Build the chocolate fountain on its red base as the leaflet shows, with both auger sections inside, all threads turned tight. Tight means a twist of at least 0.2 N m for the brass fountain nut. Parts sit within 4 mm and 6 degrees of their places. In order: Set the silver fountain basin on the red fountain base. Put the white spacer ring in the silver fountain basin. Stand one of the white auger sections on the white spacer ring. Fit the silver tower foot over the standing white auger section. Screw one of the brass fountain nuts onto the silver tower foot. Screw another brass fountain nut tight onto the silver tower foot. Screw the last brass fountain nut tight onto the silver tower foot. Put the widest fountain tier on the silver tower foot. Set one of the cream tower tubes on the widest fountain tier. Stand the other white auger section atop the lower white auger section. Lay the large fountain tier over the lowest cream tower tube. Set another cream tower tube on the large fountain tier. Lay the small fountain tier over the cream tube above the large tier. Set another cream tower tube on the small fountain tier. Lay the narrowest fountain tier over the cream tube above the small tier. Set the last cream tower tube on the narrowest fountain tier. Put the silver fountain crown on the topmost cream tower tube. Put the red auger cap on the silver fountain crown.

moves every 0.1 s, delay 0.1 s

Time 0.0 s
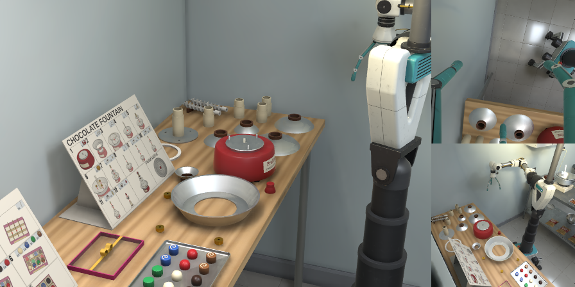C525 R656710841500600500437500422175t500404700i583548700m417548700e729636785

R500498498
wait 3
Re500505500
hold
Re500510500
Re500510500
Re500512500
Re500513500
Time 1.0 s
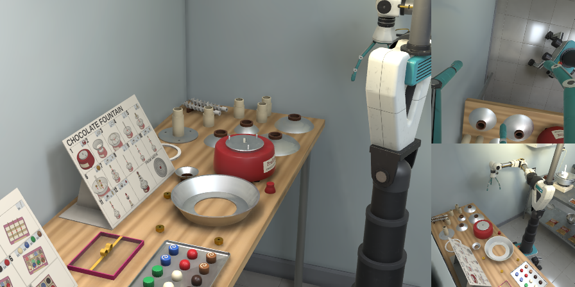C525 R655710841500600500437500422175t500404700i583548700m417548700e729639785

Re500515500
Re500517500
Re499517501
Re499518501
Re499519501
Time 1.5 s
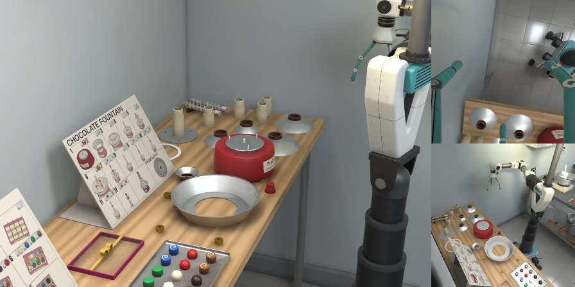C525 R656710841500600500437500422175t500404700i583548700m417548700e729644785

Re498521501
Re498522502
Re498523502
R500497499e497523502
Re497524503
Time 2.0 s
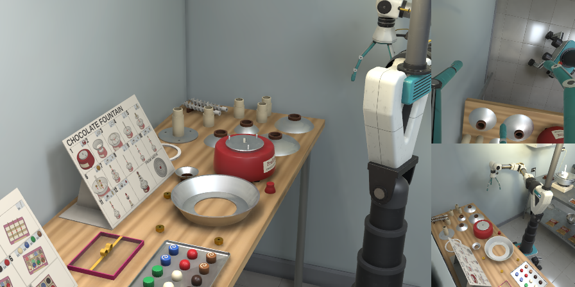C525 R655710841500600500437500422175t500404700i583548700m417548700e728652786

Re496525503
R500498498e496525504
Re495524503
Re495525504
Re495525505
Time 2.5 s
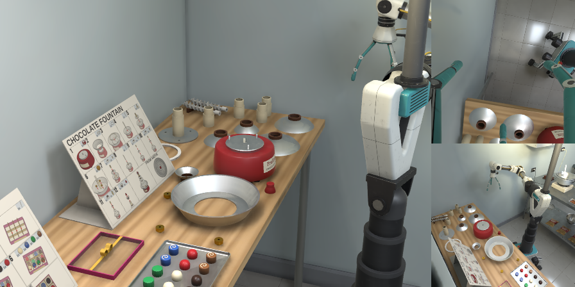C525 R656709841500600500437500422175t500404700i583548700m417548700e726661788

Re495525505
Re495523505
R500499498e494522505
Re493523506
Re493523506
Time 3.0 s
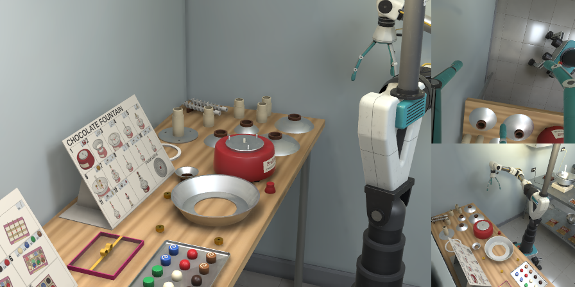C525 R656709841500600500437500423175t500404700i583548700m417548700e724670790

Re495518504
Re497511501
Re498506500
Re499503498
hold
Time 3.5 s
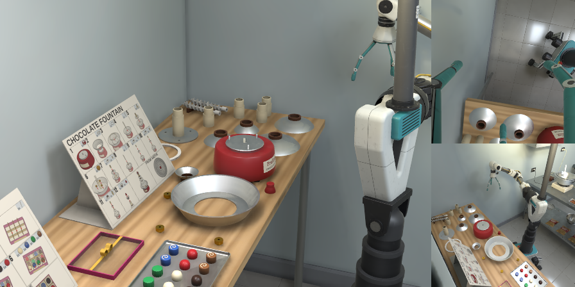C525 R656710841500600500437500423175t500404700i583548700m417548700e722676791

R500499498e500500497
Re500500497
hold
Re499501498
hold
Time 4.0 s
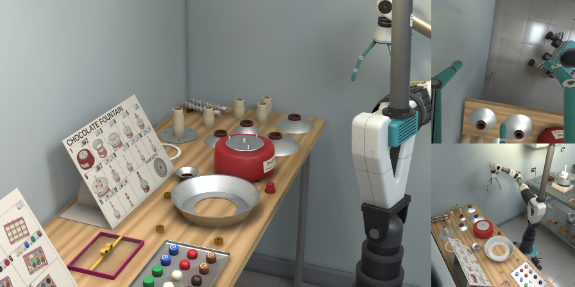C525 R656710841500600500437500422175t500404700i583548700m417548700e721677791

R500499498
hold
Re500500499
hold
hold
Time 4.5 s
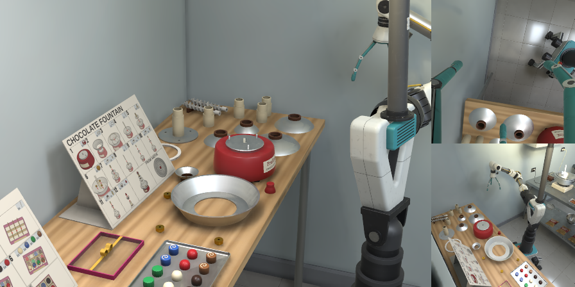C525 R656710841500600500437500423175t500404700i583548700m417548700e721677791

hold
hold
R495499494e501494497
R489499488e502489495
R479498477e501482494
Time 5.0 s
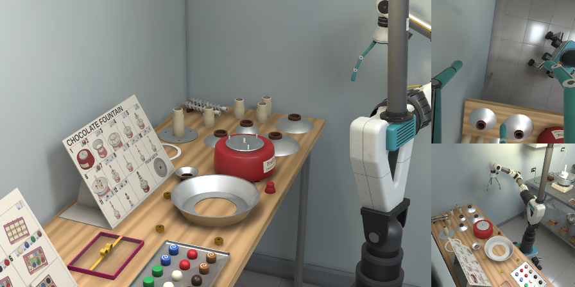C525 R655710841500600500437500423175t500404700i583548700m417548700e721677790

R470497467e500477493
R460497456e497468492
R451498448e493456490
R446498443e488441485
R444498441e482437485
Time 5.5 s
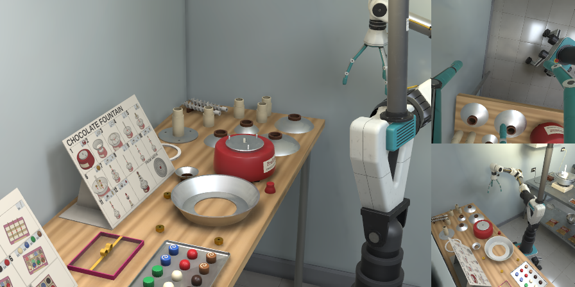C525 R644710829501600500437501423175t500404700i583548700m417548700e720667788

R443498440e476443490
R443498441e472453495
R447498445e471465501
R453498451e472473504
R464498461
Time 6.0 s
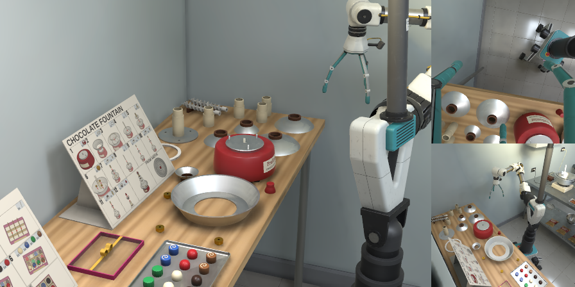C525 R621709805502600501437502422175t500404700i583548700m417548700e708641784

R474498471
R485498482
hold
hold
hold
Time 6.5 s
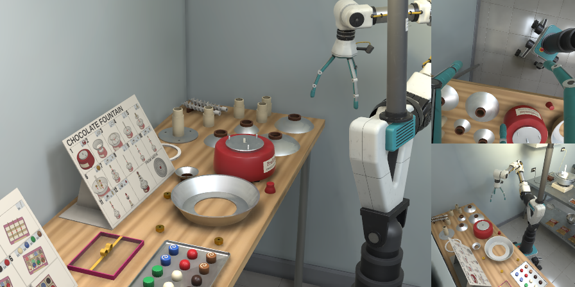C525 R613709797501600500437501423175t500404700i583548700m417548700e703637784

hold
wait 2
R500498498
R500497497
hold
hold
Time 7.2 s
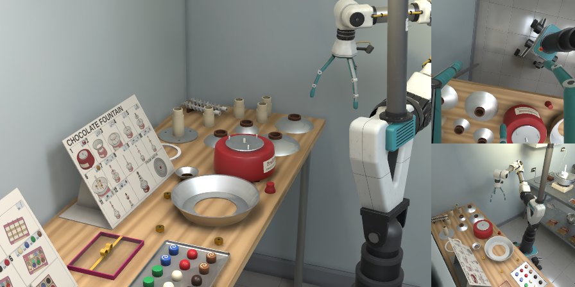C525 R613709796500600500437500422175t500404700i583548700m417548700e703637784

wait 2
R499499499
R497500499501499501500
R493500500501499502500
R488502500501497504500
R482503501501496506500e499504505
R476504502502495508500e498504505
